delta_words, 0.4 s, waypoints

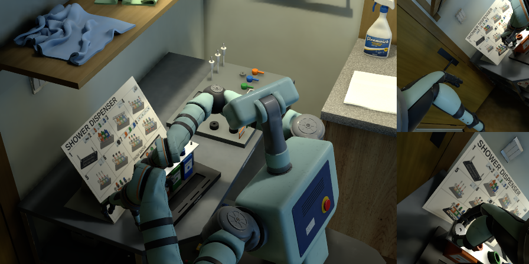R -187 1205 1297, 0 100 0, -74 0 67, 23, tips 12 22 104, 20 57 104, 6 58 105. L -199 1015 966, 0 100 0, 84 0 -55, 81, tips 13 10 103, 18 -89 104, 3 -90 105. Base. Camera 1329, -1 61 79, 100 2 0

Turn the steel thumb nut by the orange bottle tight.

R right 1 down 1 away 1 ccw 43 open 5t501497500i500502500m500502500 L up 1 away 2 tipaway 0 B500500500
